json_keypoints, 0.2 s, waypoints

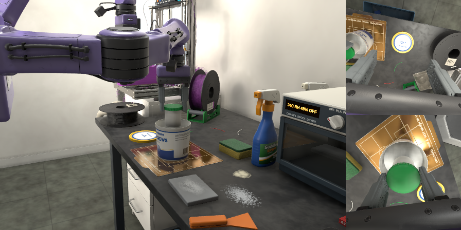R 561 -109 161, 0 0 -100, -95 32 0, 57. L 482 83 309, 0 0 -100, 0 100 0, 94. Camera 179 -894 369, 42 87 -26, 90 -44 0
{"right": {"points": [560.3, -109.7, 280.6, 596.9, -121.7, 160.6, 524.1, -97.1, 160.6]}, "left": {"points": [481.7, 83.0, 429.4, 481.7, 139.9, 309.3, 481.7, 25.9, 309.4]}}

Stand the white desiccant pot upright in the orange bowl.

{"right": {"points": [560.3, -109.7, 236.4, 595.7, -121.3, 116.5, 525.4, -97.6, 116.4]}, "left": {"points": [482.0, 82.8, 429.3, 482.1, 139.7, 309.3, 482.1, 25.7, 309.3]}}
